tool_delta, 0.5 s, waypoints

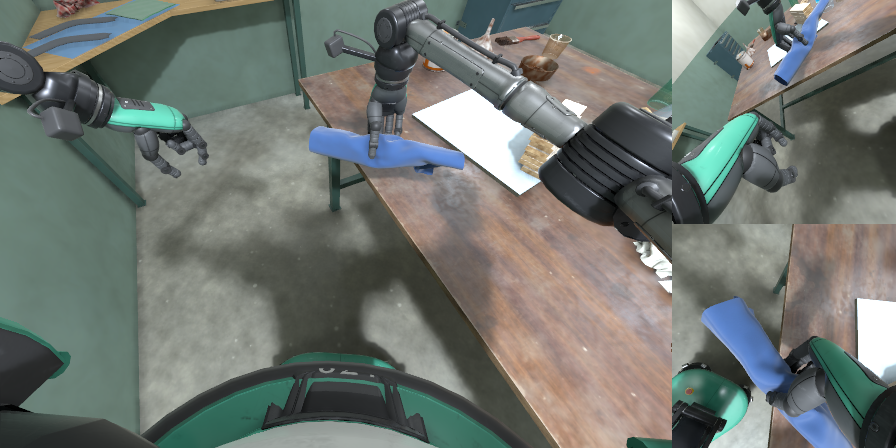R 80 372 437, -5 82 -57, 7 57 82, 27, tips 20 18 125, 19 63 127, 4 58 127, -13 55 122, -28 52 109. L -277 332 352, 0 100 -1, -76 0 -65, 20, tips 15 -22 124, 16 -72 125, 6 -43 74, -10 -41 66, -21 -39 60. Base. Head 4 52. Camera 526, 0 83 55, 100 1 0

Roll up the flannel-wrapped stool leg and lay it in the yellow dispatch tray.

R500500499500500500485t498535490i501478492m500488495r501495498l500500499 L500500500500500500499t500500500i500500500m500500500r500500500l501500499 B517504505
